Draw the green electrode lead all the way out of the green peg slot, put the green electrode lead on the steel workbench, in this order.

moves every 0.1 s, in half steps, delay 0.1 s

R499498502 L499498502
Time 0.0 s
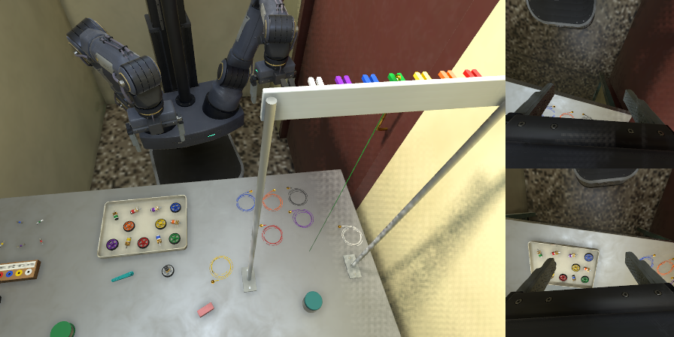C554 R445668388500600500594500535110e395627445 L524669439500600500594500535110e520625515

R499496502 L499496502
R499488502e500490500 L499488502e500490500
R499478502e500478500 L499478502e500478500
R499466502e500466500 L499466502e500466500
R497458501e501460498 L499458502e501460498
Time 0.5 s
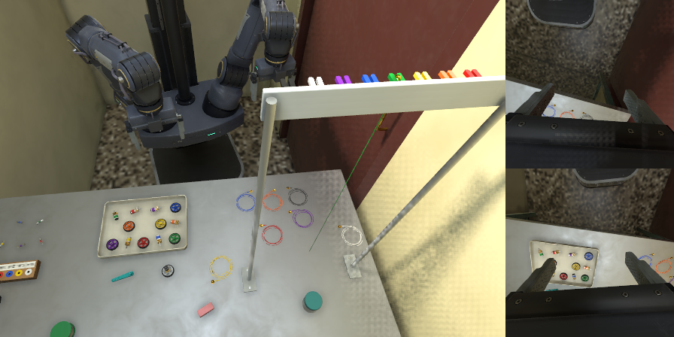C554 R445664388500600500594500535110e395623445 L524664439500600500594500535110e520621515

R497450501e503458499 L497448501e499456497
R499446502e504458497 L499446502e500456496
R499448502e504458497 L499450502e501458498
R499456502e501458498 L499456502e501458498
R499456502e500456500 L497454501e501456498
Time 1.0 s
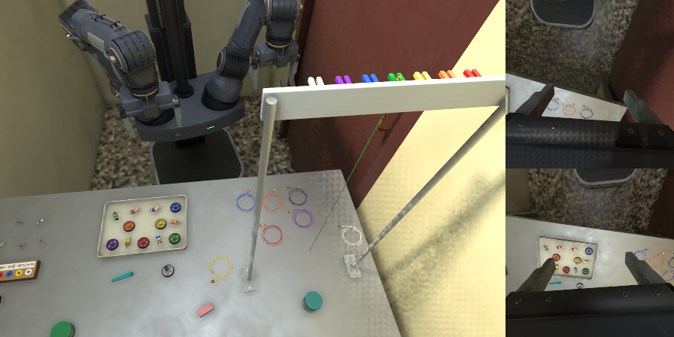C554 R445651388500600500594500535110e396612445 L524651439500600500594500535110e520610515

R499456502e500456500 L499456502e500456500
R499456502e500456500 L499458502e500456500
R499456502e501456498 L499456502e500456500
R499454502e501456498 L499454502e501456498
R499456502e500456500 L499454502e500456500
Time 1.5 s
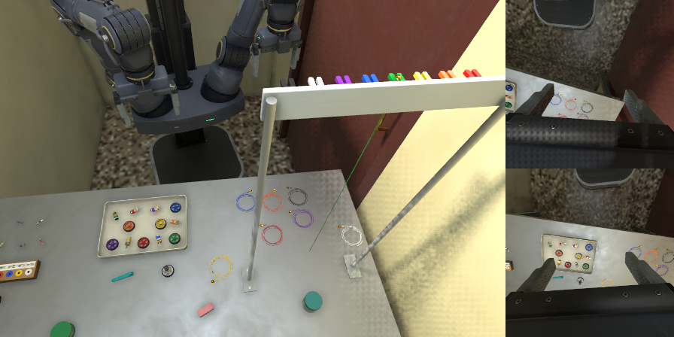C554 R445640388500600500594500535110e396601445 L524640439500600500594500535110e520599515

R499456502e500458500 L499456502e500456500
R499454502e500456500 L499454502e500456500
R499456502e500456500 L499456502e500456500
R499452502e500454500 L499452502e500454500
R499454502e500454500 L499456502e500454500
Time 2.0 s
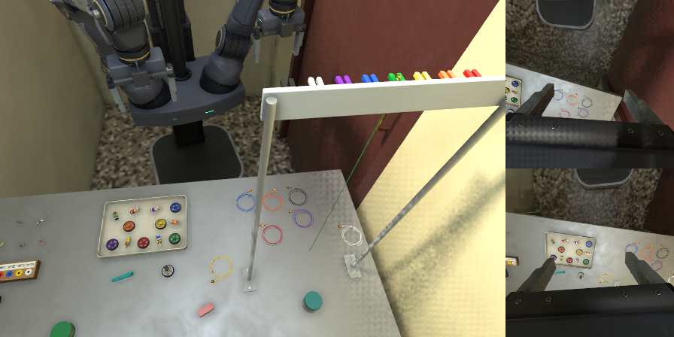C554 R445629388500600500594500535110e396589445 L524629439500600500594500535110e520587515

R497454501e500456500 L499454502e500456500
R499456502e500456500 L499456502e500456500
R498454504e500456500 L496454503e500456500
R498456504e500454500 L498456504e500454500
R499464502e497456501 L499462502e500456500
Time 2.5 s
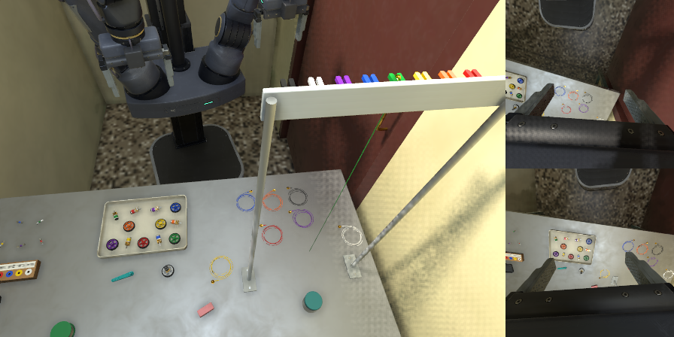C554 R445617388500600500594500535110e395577445 L524617439500600500594500535110e520575515

R499472502e498462499 L499472502e500462500
R497484501e498478499 L499484502e500478500
hold
hold
hold
hold
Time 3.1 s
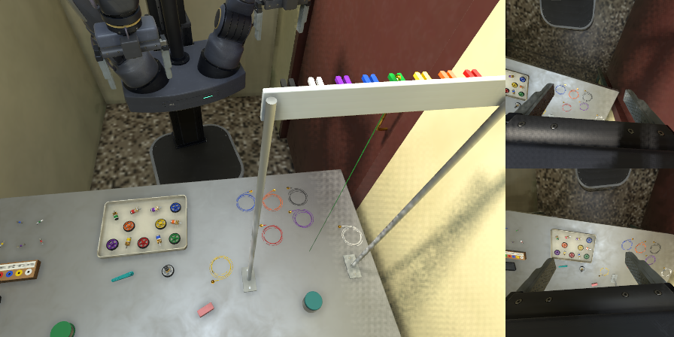C554 R445614387500600500594500535110e395572445 L525614439500600500594500535110e520570515

hold
B507500500
B520500500
R501500498 L499500497 B536500500
B549500499
B557500499
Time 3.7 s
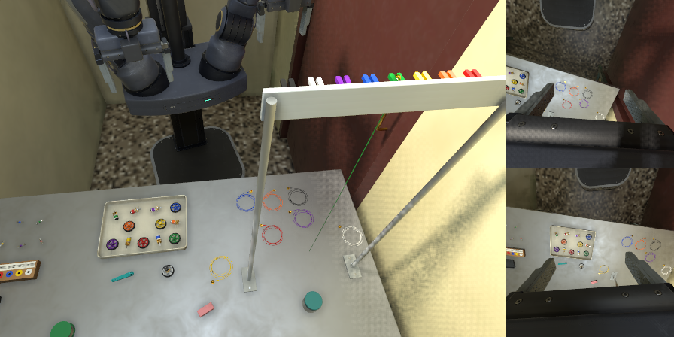C554 R448613379500600500594500535110e399572433 L528613430500600500594500535110e525570503

B561500499
B560500500
B554500500
B545500500
B531500499
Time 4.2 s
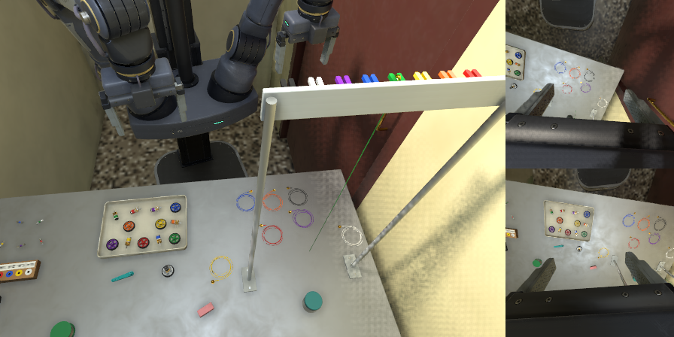C554 R458614352500600500594500534110e408572410 L537614403500600500594500534110e533570480

B516500499
hold
hold
hold
hold
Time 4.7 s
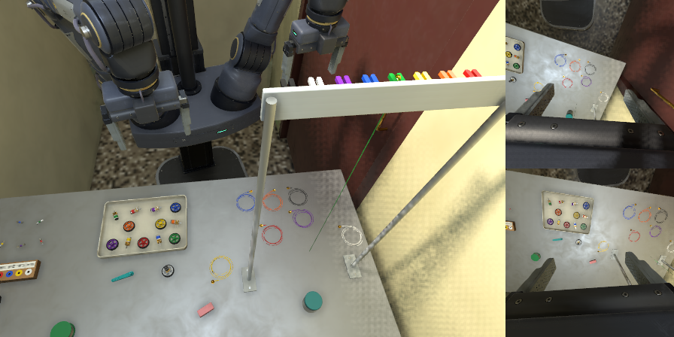C554 R460613346500600500594500534110e410572403 L539613396500600500594500534110e536570473

hold
hold
hold
L500492491495502497500
L503484477487502495500
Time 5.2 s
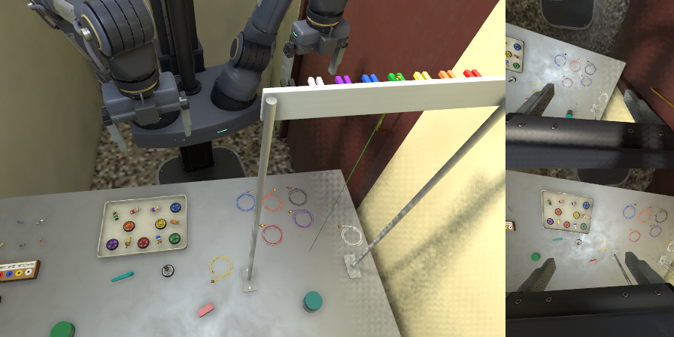C554 R460613345500600500594500534110e410572403 L540613396500600500594500534110e536570472

L506470458479504493500
L507460447472506490500
L509454439468508488500
L509452437465508489486
L508450438464506490500
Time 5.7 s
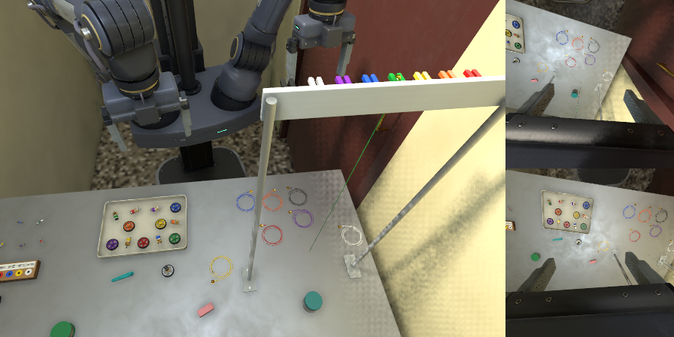C554 R460613345500600500594500534110e410572403 L542605383507597478596500529110e536570471

L509446437463506489469
L508446441463508489500
L508446441463508489460
L508444446463506489466
L507442445463506489468
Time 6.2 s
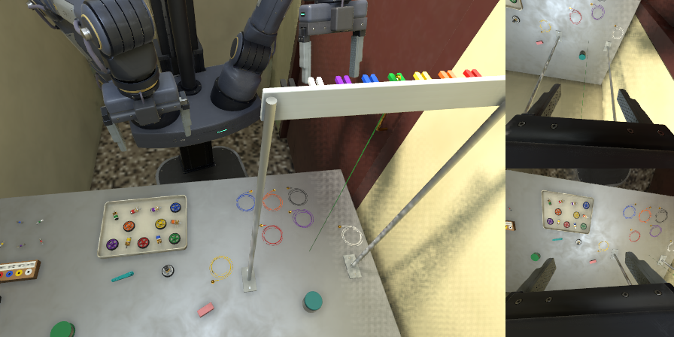C554 R460613345500600500594500534110e410572403 L544591366512584447597500523074e536570470

L506440446462508491500
L506442446463508492492
R499500502 L506440449463506494500
L506438451463506494500
L504440454463508494500
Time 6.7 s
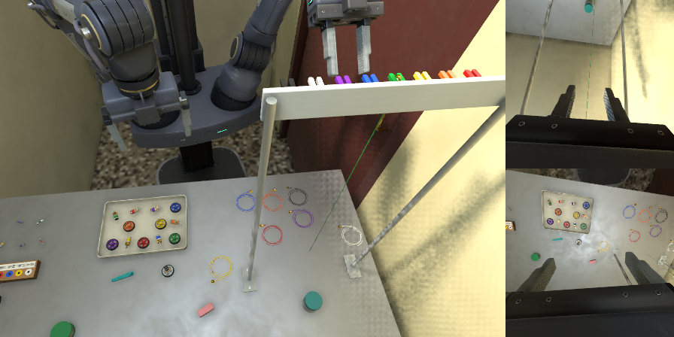C554 R460614345500600500594500534110e410572403 L546576352513562422598500517045e536570470

L504444459465508493500
L502456470473506495500
L501466480481502497500
L500482491489502499500
L498492499
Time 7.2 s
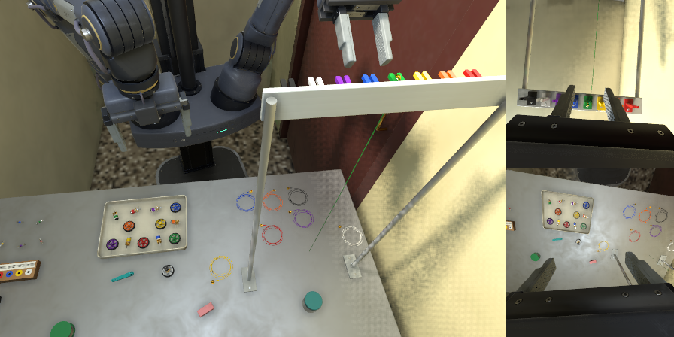C554 R460614345500600500594500534110e410572403 L547565343512541410599500513045e536570469

hold
hold
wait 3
L496498503
hold
hold
